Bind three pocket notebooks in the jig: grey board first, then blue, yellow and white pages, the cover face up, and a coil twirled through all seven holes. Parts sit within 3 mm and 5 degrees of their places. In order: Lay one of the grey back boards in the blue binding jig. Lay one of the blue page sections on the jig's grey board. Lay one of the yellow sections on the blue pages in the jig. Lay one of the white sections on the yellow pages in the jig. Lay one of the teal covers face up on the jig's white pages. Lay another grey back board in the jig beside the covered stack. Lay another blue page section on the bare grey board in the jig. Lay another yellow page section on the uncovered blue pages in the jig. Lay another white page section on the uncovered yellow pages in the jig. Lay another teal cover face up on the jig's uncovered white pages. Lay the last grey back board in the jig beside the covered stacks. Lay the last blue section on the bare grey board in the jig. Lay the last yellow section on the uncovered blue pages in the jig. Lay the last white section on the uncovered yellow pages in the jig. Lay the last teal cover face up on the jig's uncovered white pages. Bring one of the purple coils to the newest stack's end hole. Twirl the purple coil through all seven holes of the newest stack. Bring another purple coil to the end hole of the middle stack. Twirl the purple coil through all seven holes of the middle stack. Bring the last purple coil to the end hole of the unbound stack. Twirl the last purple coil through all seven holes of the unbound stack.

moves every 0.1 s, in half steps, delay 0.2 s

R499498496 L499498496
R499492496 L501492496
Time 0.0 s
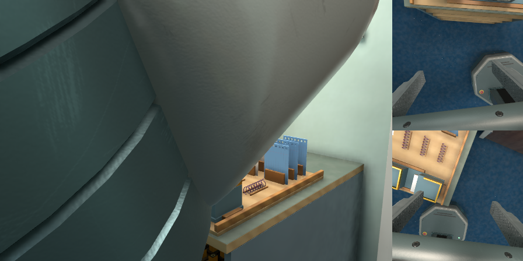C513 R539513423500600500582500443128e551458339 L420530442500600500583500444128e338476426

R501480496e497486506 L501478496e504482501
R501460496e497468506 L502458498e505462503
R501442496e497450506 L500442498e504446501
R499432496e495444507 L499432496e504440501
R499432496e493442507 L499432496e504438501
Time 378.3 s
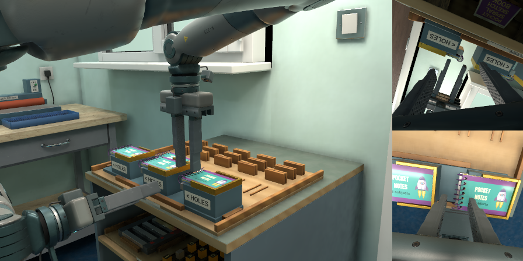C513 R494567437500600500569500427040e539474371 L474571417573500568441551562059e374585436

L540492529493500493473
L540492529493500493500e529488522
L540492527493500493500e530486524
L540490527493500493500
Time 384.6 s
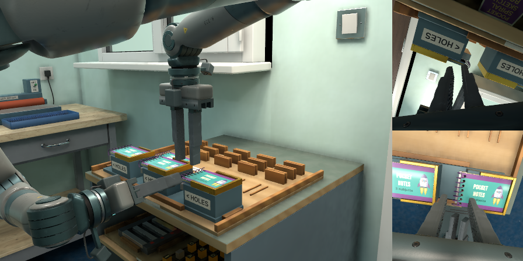C513 R494563437500600500569500427040e540471370 L488569427573501568440550563015e383581442

R494486503500498500540 L480502485500500500540
R490474514500498500540 L460504471500500500540e480508487
R475460536500500500540 L442506460500500500540e469512480
R458452560500500500540 L435506456500498498540e464512477
R443448581500500500535 L433506455502498498534e460514473
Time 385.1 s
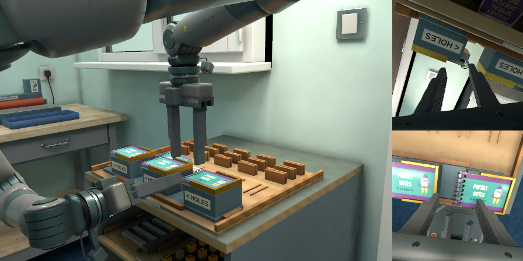C513 R494561438500600500569500428081e538469371 L485570425573501568440550563055e380582441

R436444594 L438508458e460512473
R433442598 L453506468e471510482
R433442600
R436444594 L491498491500500500500
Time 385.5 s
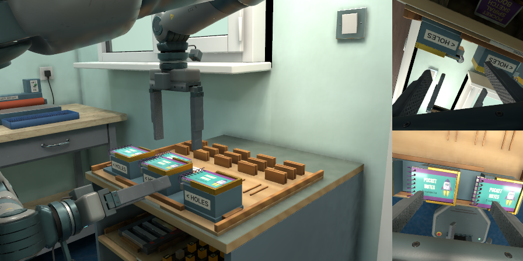C513 R485553451500600500569500428128e526467382 L474572418572500569440550563100e374585436

R441448587
R453458569 L500498498
R464468549
R480482527
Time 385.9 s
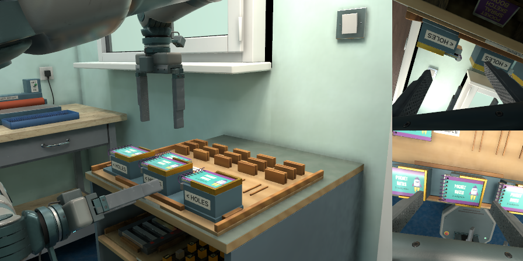C513 R474543468500600499569500428128e511467392 L472572417572500569440550563100e373585436

hold
hold
hold
hold
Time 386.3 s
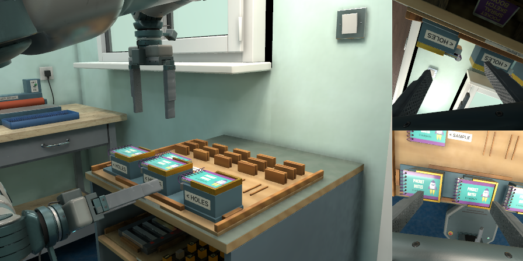C513 R471541471500600500569500428128e506467394 L472572417572500569440550563100e373585436

hold
hold
hold
hold
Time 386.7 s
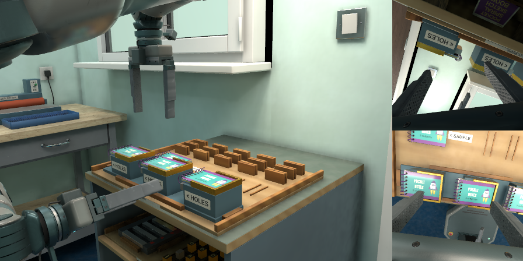C513 R471541472500600500569500428128e506467394 L472572417572500569440550563100e373585436

hold
hold
hold
hold
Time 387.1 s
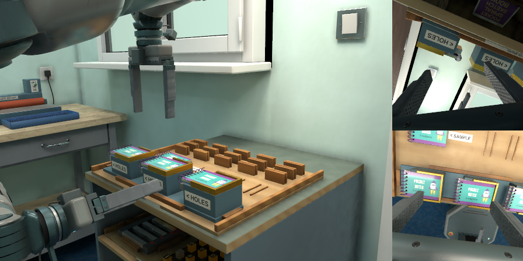C513 R471541472500600500569500428128e506467394 L472572417572500569440550563100e373585436

done
